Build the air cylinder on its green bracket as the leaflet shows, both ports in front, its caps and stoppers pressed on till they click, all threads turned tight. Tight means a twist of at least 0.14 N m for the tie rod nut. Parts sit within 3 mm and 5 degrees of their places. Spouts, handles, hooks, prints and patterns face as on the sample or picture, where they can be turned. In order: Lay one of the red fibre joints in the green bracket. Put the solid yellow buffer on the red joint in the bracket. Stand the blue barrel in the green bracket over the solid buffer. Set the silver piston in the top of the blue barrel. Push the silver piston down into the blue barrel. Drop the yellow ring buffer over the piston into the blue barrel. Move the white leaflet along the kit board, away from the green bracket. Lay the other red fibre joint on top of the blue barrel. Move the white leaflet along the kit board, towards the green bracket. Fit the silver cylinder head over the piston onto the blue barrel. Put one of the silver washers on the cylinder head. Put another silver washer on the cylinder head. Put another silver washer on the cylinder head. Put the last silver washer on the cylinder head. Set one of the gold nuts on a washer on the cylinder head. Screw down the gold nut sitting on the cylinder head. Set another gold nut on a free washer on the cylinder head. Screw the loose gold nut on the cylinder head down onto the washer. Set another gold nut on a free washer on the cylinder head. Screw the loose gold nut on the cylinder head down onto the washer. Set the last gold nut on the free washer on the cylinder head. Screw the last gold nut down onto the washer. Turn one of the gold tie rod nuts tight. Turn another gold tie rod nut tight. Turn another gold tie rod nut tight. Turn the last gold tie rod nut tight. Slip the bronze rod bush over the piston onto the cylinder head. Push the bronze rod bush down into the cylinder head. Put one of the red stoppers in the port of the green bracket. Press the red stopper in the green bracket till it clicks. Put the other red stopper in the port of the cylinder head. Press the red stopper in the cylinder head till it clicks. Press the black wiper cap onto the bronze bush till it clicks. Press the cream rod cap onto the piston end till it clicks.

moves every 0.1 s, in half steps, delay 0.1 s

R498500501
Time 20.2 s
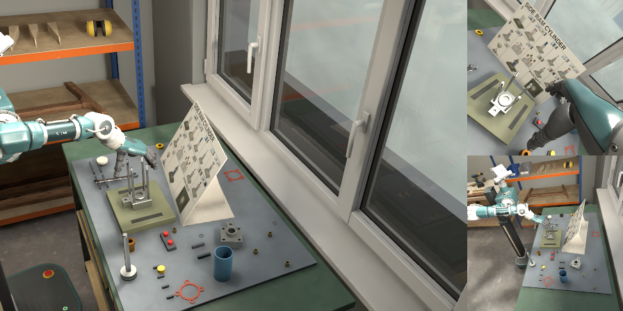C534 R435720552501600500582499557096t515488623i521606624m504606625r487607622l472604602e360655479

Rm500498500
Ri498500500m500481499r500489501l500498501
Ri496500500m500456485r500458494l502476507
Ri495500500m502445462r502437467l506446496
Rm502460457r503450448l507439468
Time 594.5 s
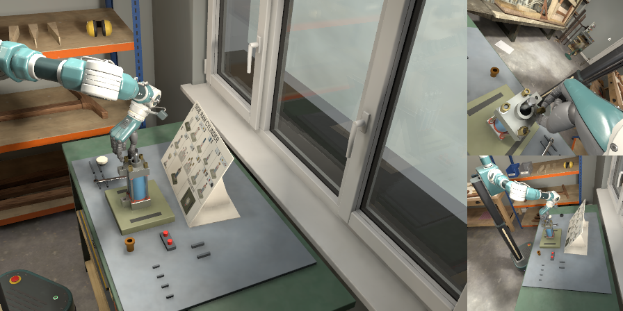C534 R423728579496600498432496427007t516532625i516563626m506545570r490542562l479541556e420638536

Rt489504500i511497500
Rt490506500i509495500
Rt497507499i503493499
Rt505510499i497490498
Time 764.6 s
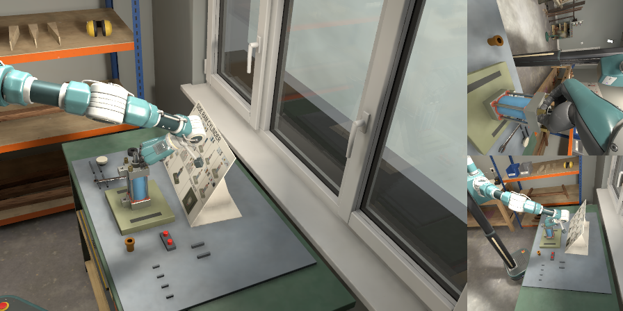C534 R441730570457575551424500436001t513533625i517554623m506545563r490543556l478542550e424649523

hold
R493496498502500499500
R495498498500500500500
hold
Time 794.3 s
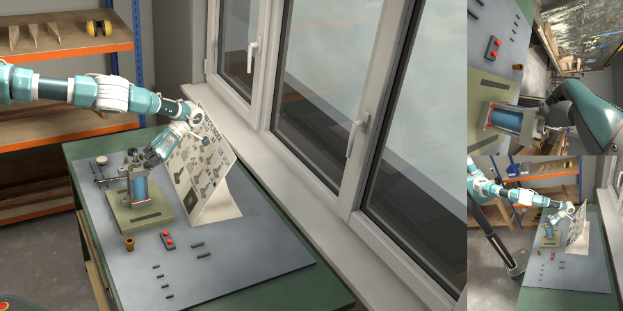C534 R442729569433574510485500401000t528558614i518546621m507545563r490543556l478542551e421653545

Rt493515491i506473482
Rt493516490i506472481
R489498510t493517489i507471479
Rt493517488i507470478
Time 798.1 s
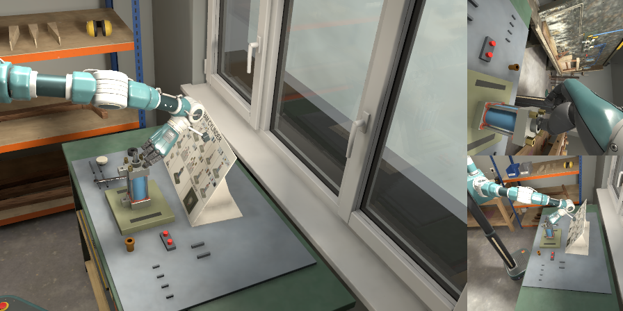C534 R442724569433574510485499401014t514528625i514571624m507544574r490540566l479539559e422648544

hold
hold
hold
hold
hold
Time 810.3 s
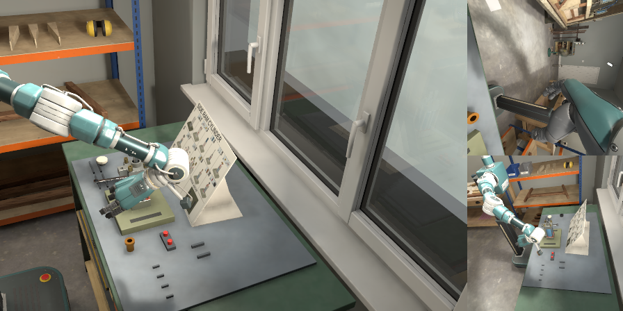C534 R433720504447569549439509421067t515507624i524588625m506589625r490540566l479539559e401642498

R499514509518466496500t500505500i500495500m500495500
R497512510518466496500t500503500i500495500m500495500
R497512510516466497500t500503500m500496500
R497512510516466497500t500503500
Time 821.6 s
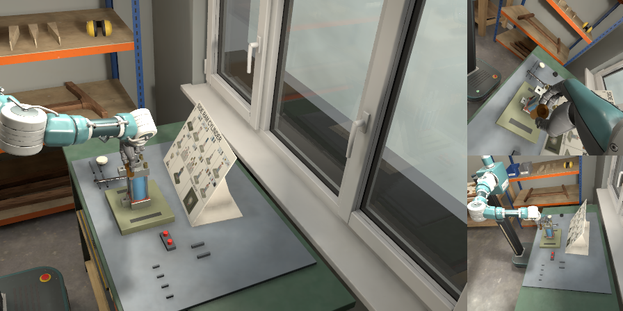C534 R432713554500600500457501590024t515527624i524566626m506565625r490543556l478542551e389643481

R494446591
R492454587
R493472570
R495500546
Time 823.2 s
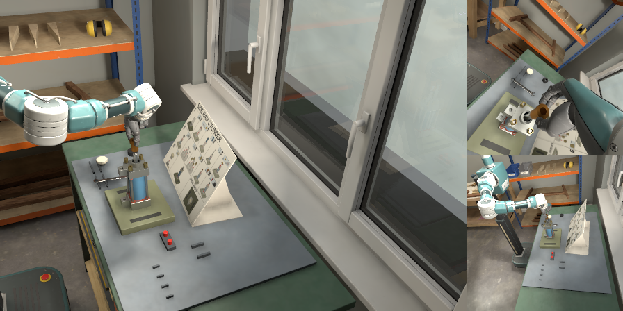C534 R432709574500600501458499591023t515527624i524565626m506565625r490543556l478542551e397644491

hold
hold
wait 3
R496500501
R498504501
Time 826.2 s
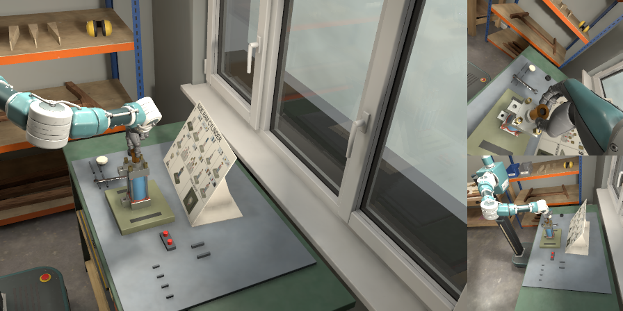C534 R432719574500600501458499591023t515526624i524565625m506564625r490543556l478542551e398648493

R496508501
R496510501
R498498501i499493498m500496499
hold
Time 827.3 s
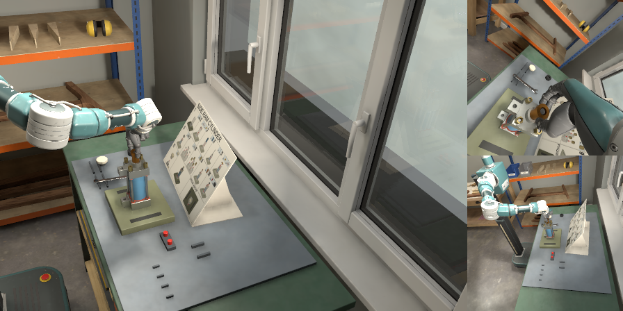C534 R432720574500600501458499591023t515526624i524565625m506564625r490543556l478542551e398648493

R496494499503500497500
hold
hold
hold
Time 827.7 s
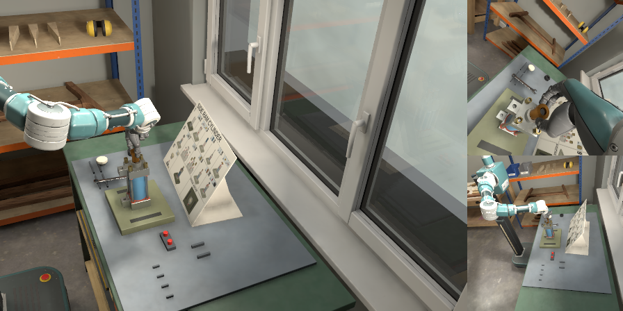C534 R432719574502600503458498591023t515526624i524565625m506564625r490543556l478542551e397648492

hold
hold
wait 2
R497498503
R497502503
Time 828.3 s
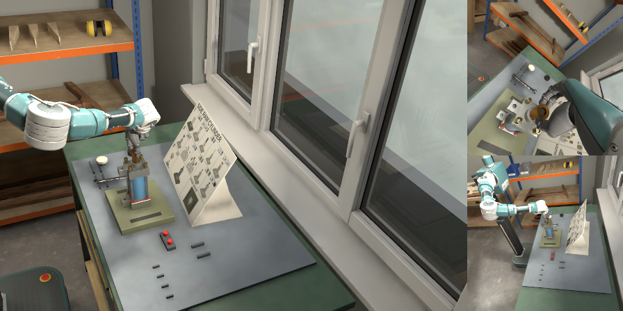C534 R432719574502600503458498591023t515526624i524565625m506564625r490543556l478542551e397648492

R497504503
R496506501
R496506501
R498508501
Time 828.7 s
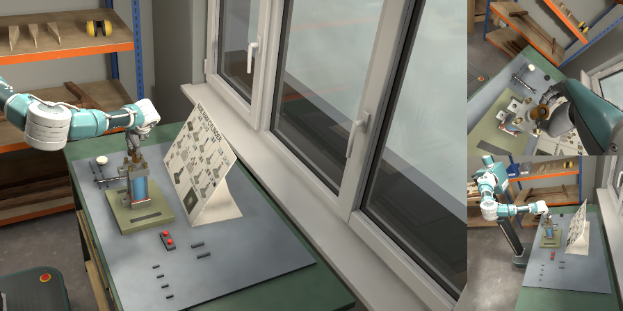C534 R432720574502600503458498591023t515526624i524565625m506564625r490543556l478542551e397648492

R498510501
R496498501
hold
hold
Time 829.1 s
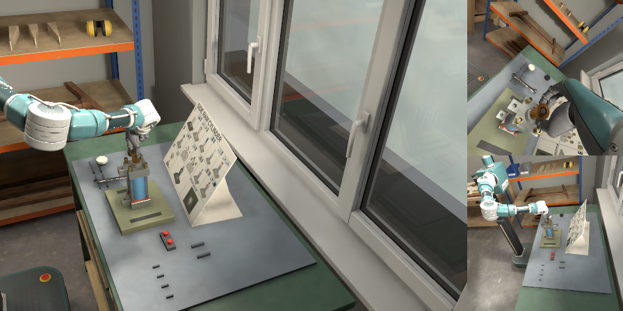C534 R433720574502600503458498591023t515526624i524565625m506564625r490543556l478542551e397648492

R496498501
hold
hold
hold
R496496501
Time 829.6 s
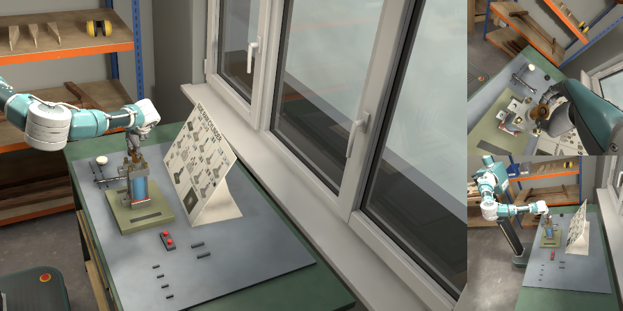C534 R432720574502600503458498591023t515526624i524565625m506564625r490543556l478542551e397648492

R496494501
hold
hold
hold
hold
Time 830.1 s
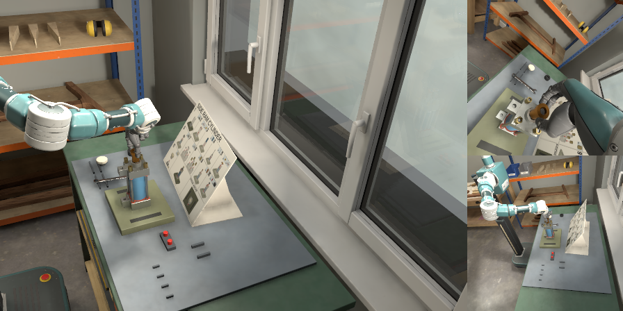C534 R432720574502600503458498591023t515526624i524565625m506564625r490543556l478542551e397648492

R496502501
R496504501
R496506501
R496506501
R496508501
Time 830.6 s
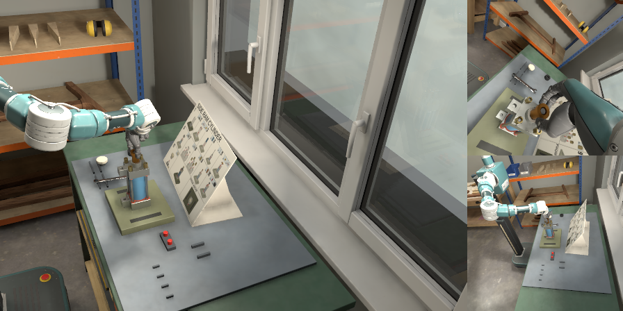C534 R432720574502600503458498591023t515526624i524565625m506564625r490543556l478542551e397648492

R496510501
R498498501
hold
R496498501
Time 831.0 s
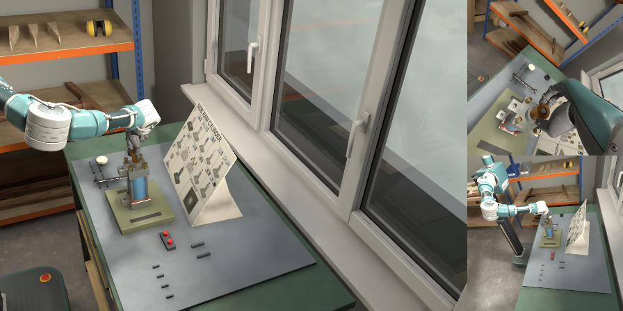C534 R433720574502600503458498591023t515527624i524565625m506564625r490543556l478542551e397649492

hold
hold
hold
hold
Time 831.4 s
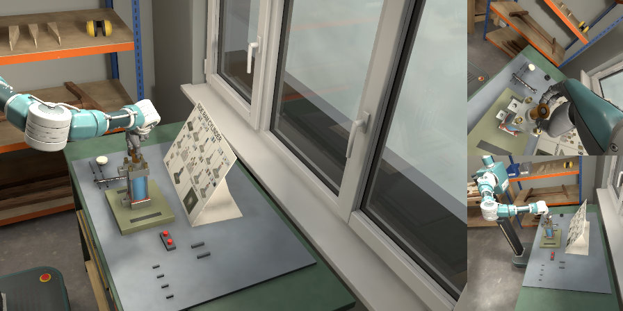C534 R432720574502600503458498591023t514527624i524565625m506564625r490543556l478542551e397649492

hold
hold
hold
hold
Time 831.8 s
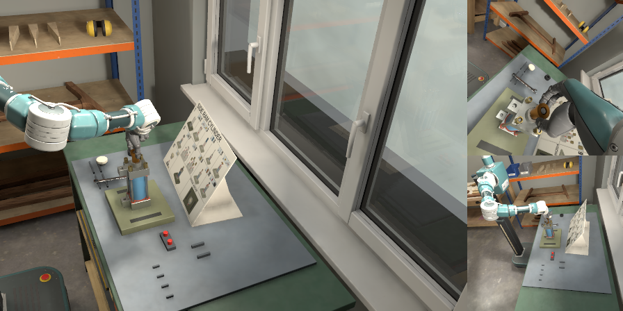C534 R432720574502600503458498591023t515527624i524565625m506564625r490543556l478542551e397649492

hold
hold
hold
hold
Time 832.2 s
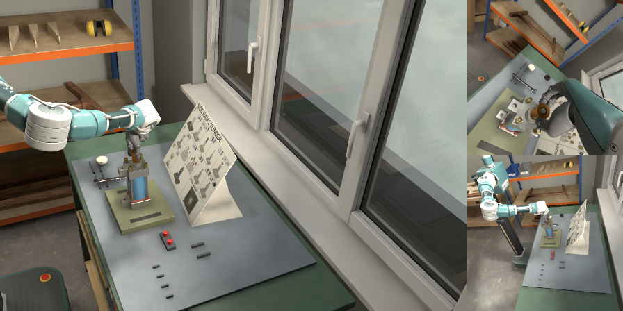C534 R432720574502600503458498591023t515527624i524565625m506564625r490543556l478542551e397649492

hold
hold
Ri498491498
hold
hold
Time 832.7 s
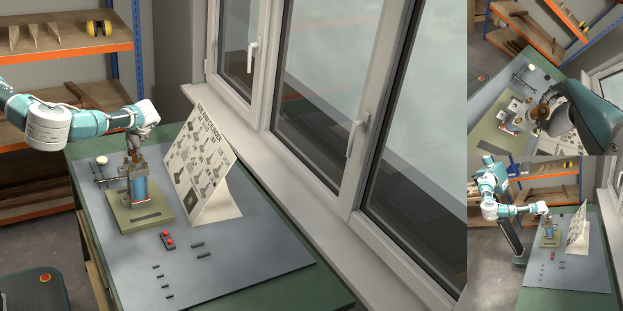C534 R432720574502600503458498591023t515527624i523565625m506564625r490543556l478542551e397649492

R497498499
hold
hold
R497500499
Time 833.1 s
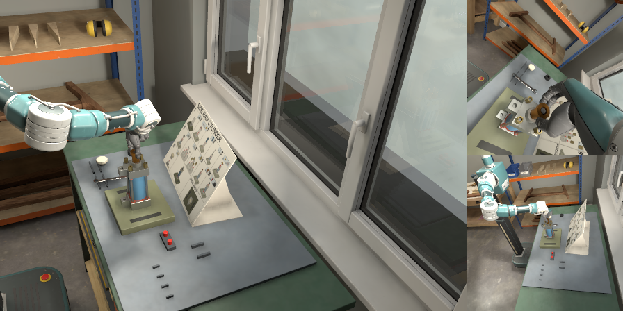C534 R432720574502600503458498591023t515527624i523566626m506564625r490543556l478542551e397649492

hold
hold
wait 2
R496502501
R496506501
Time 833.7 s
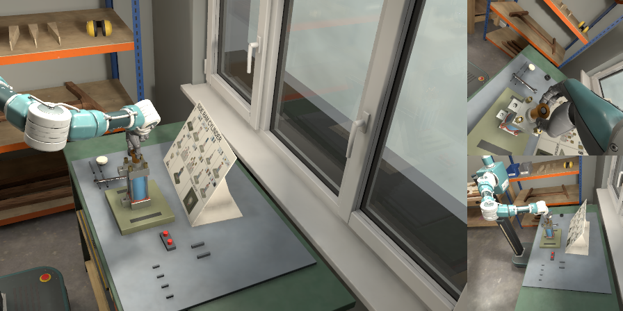C534 R433721574502600503458498591023t515527624i523566626m506564625r490543556l478542551e397649492

R496508501
hold
hold
hold
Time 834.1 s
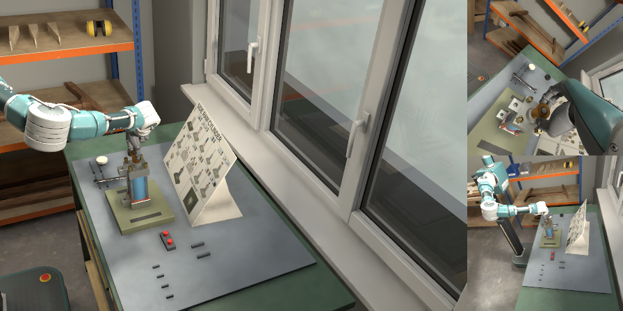C534 R433721574502600503458498591023t515527624i523566626m506564625r490543556l478542551e397649492

R496498501
hold
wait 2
R498500501t501508498i499494498m500497499
Rt500501500i500499500m500499500
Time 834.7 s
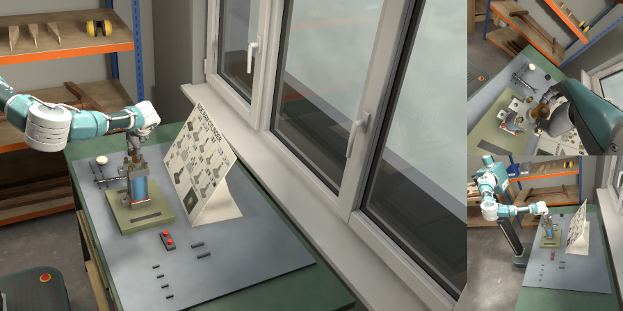C534 R432721574502600503458498591023t515527624i523566626m506564625r490543556l478542551e397649492

Rt500499500i500501500m500501500
R496498501t500499500i500502500m500502500
R496490501t500498500i500502500m500502500
R496478501t500498500i500502500m500503500
R496470501t500493500i500507500m500509500r500498502l500499502
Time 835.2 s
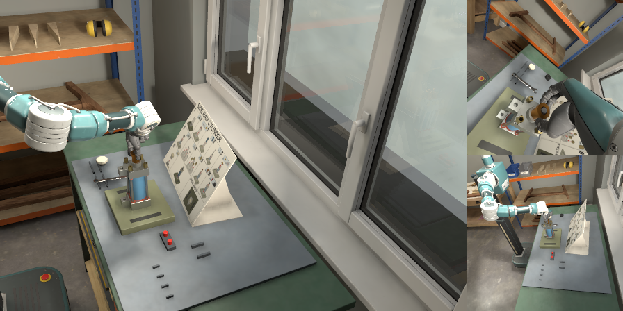C534 R433720574502600503458498591028t514524624i523568626m506566625r490543556l478542551e397649492

R496472501i500507500m500509500r500499504l500499503
R496482501t501495500r501497505l501497504
Rr500499506l501499505
Rr500500504
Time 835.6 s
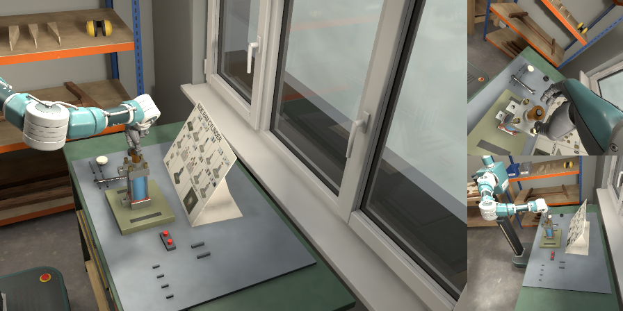C534 R432716574502600503458498591042t515518624i523575626m506575625r490540560l478539555e396647491

Rr500501503l500500503
Rt500503501i500496500m500497500r500500503l500500503
Rt500509501i500491500m500491500
Rt500512500i501487500m500488500
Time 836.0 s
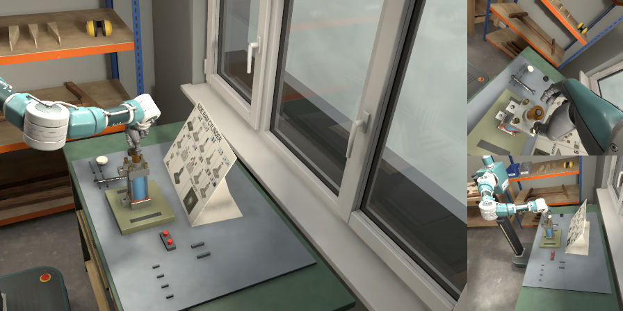C534 R432716574502600503458498591040t515519625i523573626m506574626r490541565l478539559e396647491

Rt500503500i500498500m500498500
Rt500508498i500495499m500496499r500500499l501500499
Rt500502500m500497500r500499500l501500500
Rt500504500i500496500m500495500r500500501
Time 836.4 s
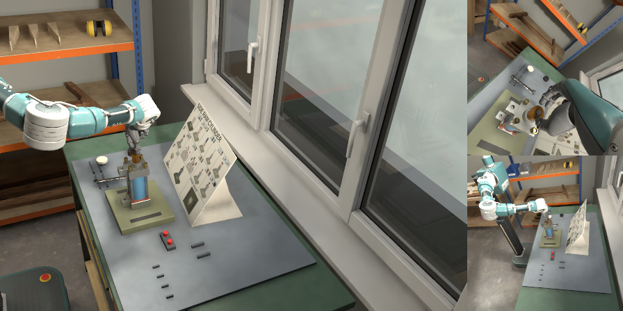C534 R432716574502600503458498591021t515529624i524565625m506566625r490540566l479539559e397647491

Rt500501500i500499500m500499500r500500501
Rt501511497i499494499m500495498r500501498l500500498
Rt500502499i500499499m500498499r500500499l500500499
Rt500508498i500496499m500495499r500500498l500500498
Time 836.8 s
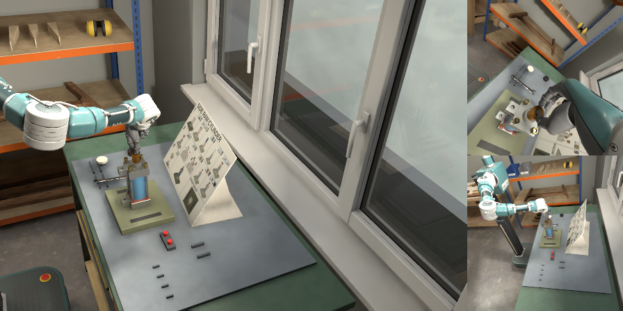C534 R432716574502600503458498591010t516536623i523560625m506561624r490540565l479539559e397647491

Rt499496502i501503501m500501501r500500501l500500501
R496500501t500502500i500499500m500499500r500500501l500500501
R496502501t500495502i500502501m500503501
R494502500
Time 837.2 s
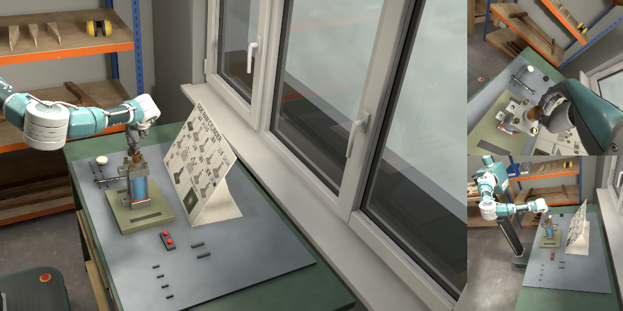C534 R432716574502600503458498591009t515536624i524560625m506560625r490540566l479539559e397647491

Rt500496501
Ri500501500
hold
hold
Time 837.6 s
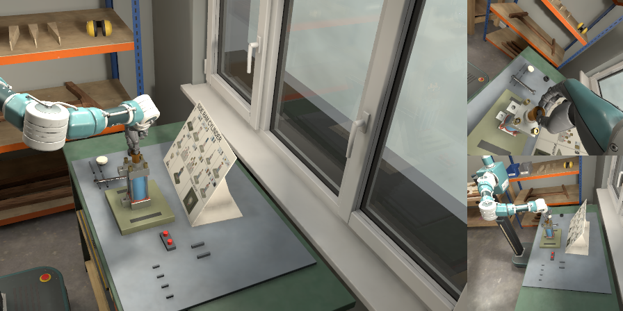C534 R432716574502600503458498591015t515532625i524562625m506562625r490540566l479539559e396648491

R496504501
R496506501
R496508501
R498508501
R498510501
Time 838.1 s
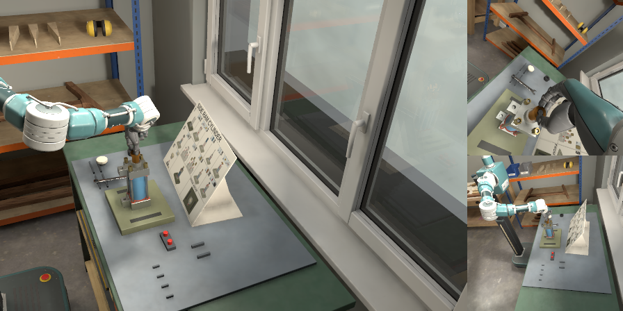C534 R432717574502600503458498591015t515532625i524562625m506562625r490540566l479539559e396648491

R498512501
R498514501
R496516499500500500500
R496518499t499500500
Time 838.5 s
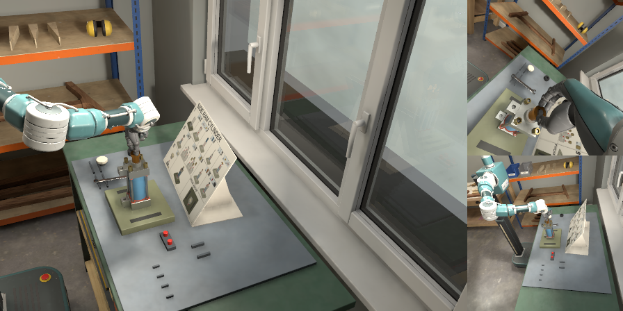C534 R432718574502600503458498591014t516532624i524562625m506561624r490540566l479539559e397649492

R496520499m501502502
R496520501
R496522499
R497524499m500503502
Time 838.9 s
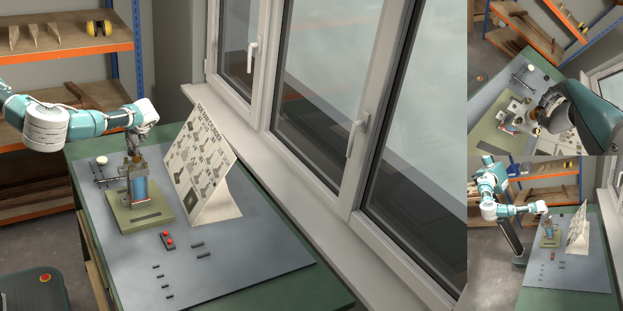C534 R432720574503600504458498591014t515532624i524562625m507560624r490540566l479539559e397649492

R496524499m500504502
R496526499
R496526499t500499500m500504503
R496526499m500505503
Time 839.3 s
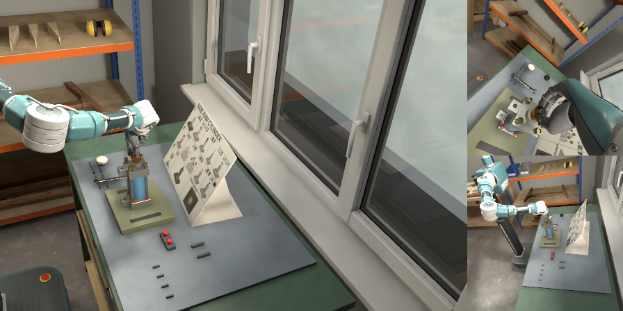C534 R432721574503600504458498591014t515532624i524562625m507560624r490540566l479539559e397650492

R496528499
R496530499t500500501
R496530499t501505499i500497499m500500501
R496530499t502513497i499493498m500496499r500500497l500500498
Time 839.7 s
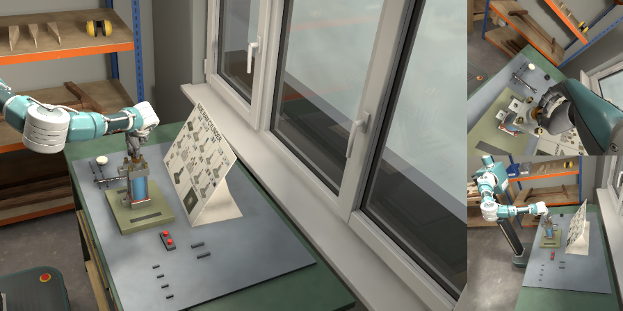C534 R432722574503600504458498591014t514532624i524562625m506560624r490540566l479539559e397651492

R496530499t502518494i499491497m499493497l501500497
R496532499t502516495r500500497
R496530499t502509498i499496499m500499500r500500497l501501497
R494530502t501505499i499498499m501502501r500500497
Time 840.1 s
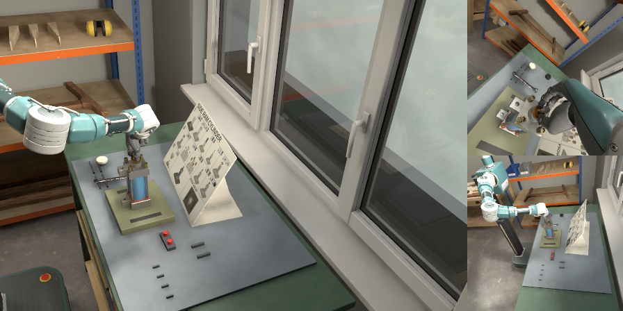C534 R432724574503600504458498591009t514534623i524560625m506556622r490540563l479539557e397651493

R494530502t501504500i499498500r500500497l500500498
Rt501502500i499499500m500502501r500501498l500500498
R496530499t501503499m500501501
Rt501502500
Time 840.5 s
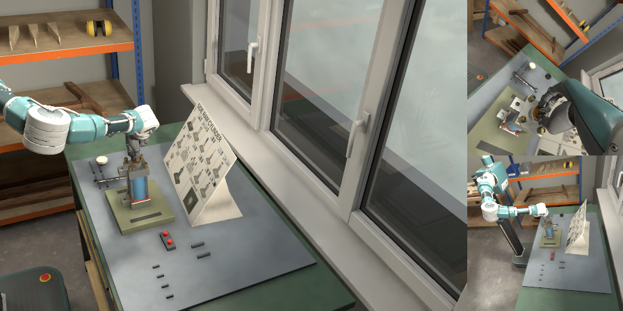C534 R432725574503600504458498591011t514533623i523559624m506557623r490541559l479540553e397651493

Rm500501501l500500501
Rt502507499i500498500m500500501r499501501
R496520501t502511497i499495499m500497499r499501500l500501500e500498500
R496508501500500500500m500498499r500501498l500501498
R496490501t502508498i499497499m500499500
R496472501t502506499i500498500m500500501r500501498
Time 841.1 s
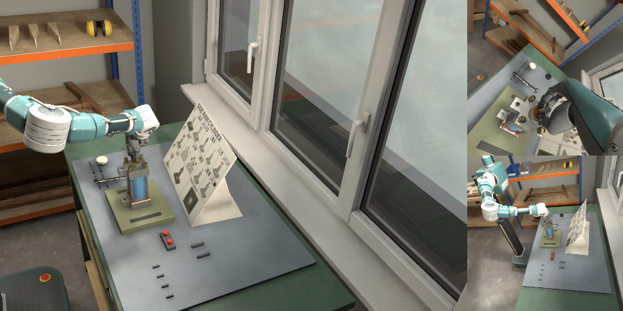C534 R432724574503600504458498591010t514533623i524560625m506557624r490542558l478541553e397650492

R497452503t501503499i500498499m500501500
R494442502t501501500i500499500r500500501l501500501
R494450500499500498500t501500500m500502501r500499502l501499502
R496468499t500496502i500503501m500504502r500498508l501498507
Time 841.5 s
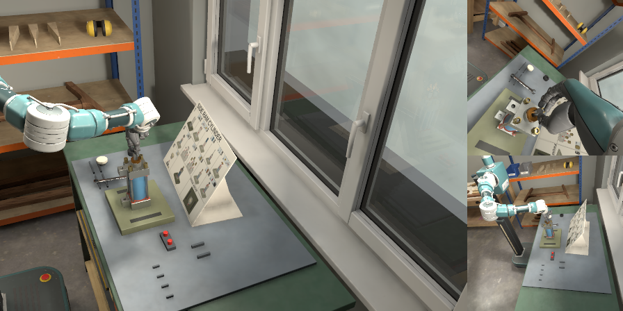C534 R432715575503600504458498591008t515535623i524559625m506558624r490542558l479541553e396647490

Rt500497501
R499496503m500502500
Rr500500502
hold
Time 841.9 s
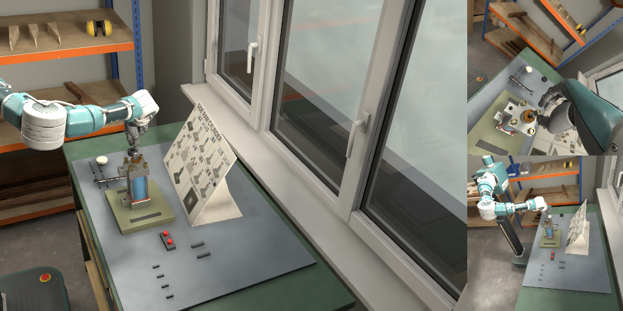C534 R432712574503600504458498591014t515532624i524561626m506562625r490540565l479539559e396647490

Rt500499500i500501500
Rt500493502i500509502m500495496
Rt499479503i498524503m499484482
Rt500469501i494535500m499481464
Rt501467498i495532497m499488462
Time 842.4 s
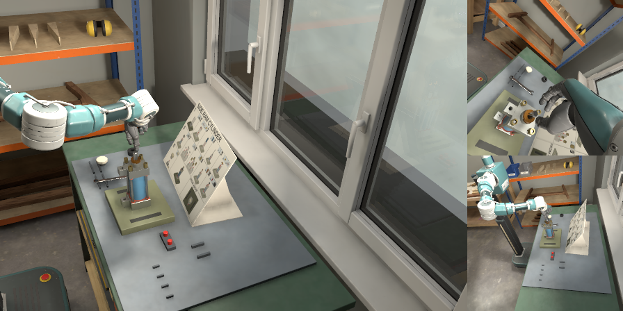C534 R432712574503600504458498591030t514519627i523579629m506549613r490540566l479539559e396646490

Rt501475496i497520496m501498471
Ri496509497m501500488
Rt500494498m501500495
Rm500501497
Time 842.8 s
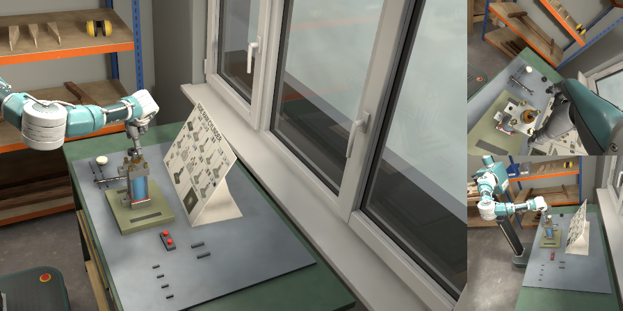C534 R432712574503600504458498591070t515489624i517605624m506543577r490540566l479539559e396647490

Rm500501497
R496498501e498520501
Re493536498
Re490542497
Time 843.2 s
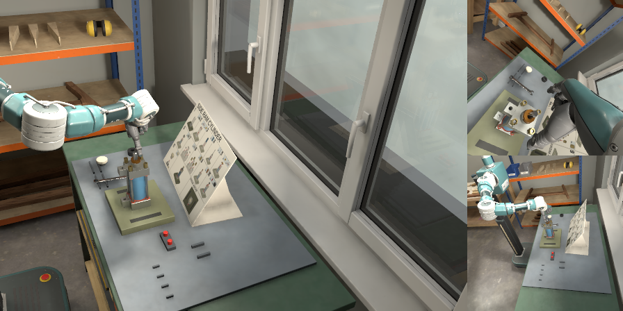C534 R432712574503600504458498591072t515488623i515606624m506543574r490540566l479539559e395650490

Re492542501
Re492542503
Re491542503
R499498503e491542505
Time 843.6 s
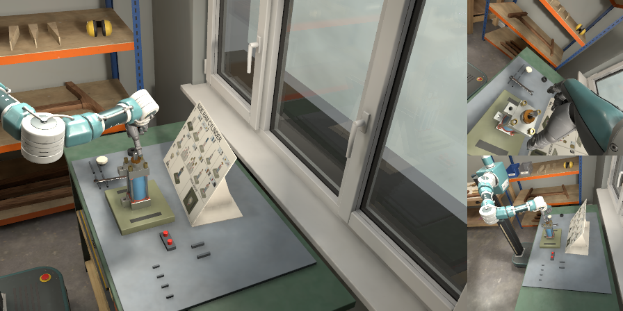C534 R432712574503600504458498591072t515488623i515606624m506543574r490540566l479539559e393659490

Re490544508
Re488546508
Re487548511
Re486552513
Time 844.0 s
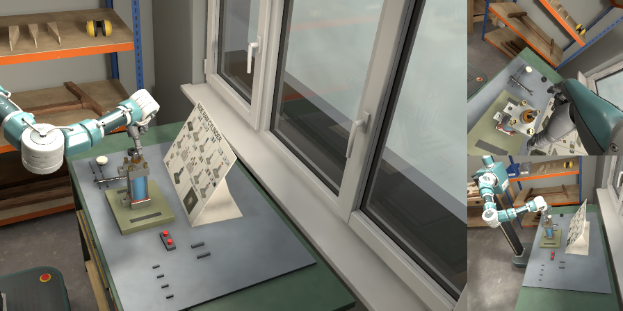C534 R432712574503600504458498591072t515488623i515606624m506543574r490540566l479539559e391668492

Re487550517
Re486552522
R499498503e485552524
Re488540521
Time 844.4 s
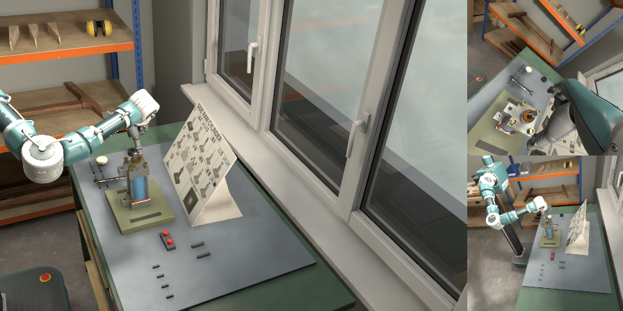C534 R432712574503600504457498590072t515488623i515606624m506543574r490540566l479539559e388679496

hold
hold
hold
R495500498503496497500t500509501i500496501
